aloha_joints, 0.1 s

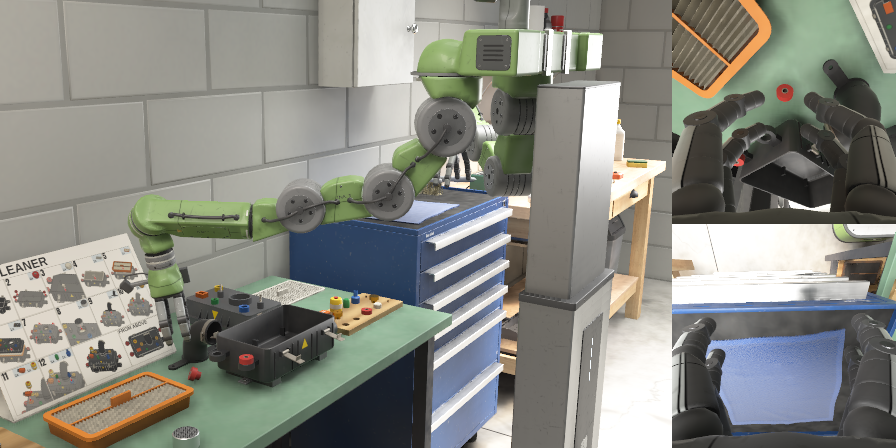R joints 47 16 82 18 109 160 -28, 422 -560 1087, 0 0 -100, 0 100 0, 126, tips 18 -74 147, 18 74 147, -18 74 147, -18 -74 147. L joints 31 39 29 23 139 125 -119, 552 464 892, -12 -13 -99, 71 -71 1, 37, tips 18 26 147, 18 -27 147, -18 -27 147, -18 26 147. Torso joints 747. Base. Camera -571 1535 1480, 55 -81 -23, -83 -56 1
[0.541, 0.679, 0.502, 0.410, 2.425, 2.184, -2.086, 0.29, 0.018, 0.026, 0.147, 0.018, -0.027, 0.147, -0.018, -0.027, 0.147, -0.018, 0.026, 0.147, 0.820, 0.285, 1.438, 0.320, 1.911, 2.792, -0.481, 1.00, 0.018, -0.074, 0.147, 0.018, 0.074, 0.147, -0.018, 0.074, 0.147, -0.018, -0.074, 0.147, 0.747, 0.000, 0.000, 0.000]

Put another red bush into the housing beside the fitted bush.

[0.540, 0.680, 0.509, 0.408, 2.420, 2.192, -2.090, 0.30, 0.018, 0.027, 0.146, 0.018, -0.027, 0.147, -0.018, -0.027, 0.146, -0.018, 0.027, 0.147, 0.819, 0.294, 1.445, 0.302, 1.915, 2.788, -0.475, 1.00, 0.018, -0.074, 0.147, 0.018, 0.074, 0.147, -0.018, 0.074, 0.147, -0.018, -0.074, 0.147, 0.723, 0.000, 0.000, 0.001]
